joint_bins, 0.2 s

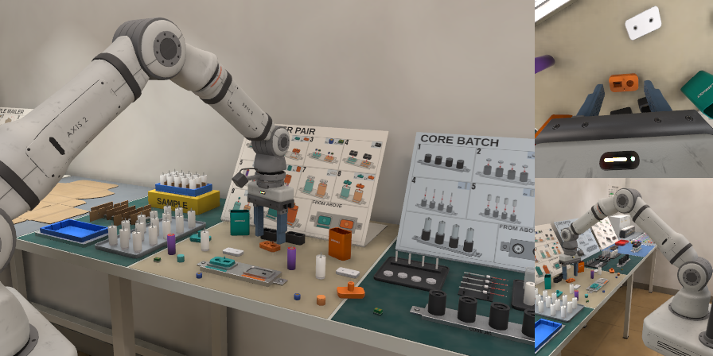R joints -6 47 79 0 54 7, 695 66 835, 0 0 -100, 2 100 0, 63. Torso joints 429. Base. Camera -61 -696 1208, 68 70 -21, 72 -70 0

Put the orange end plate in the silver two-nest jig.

128 132 129 128 123 128 147 128 128 128 128
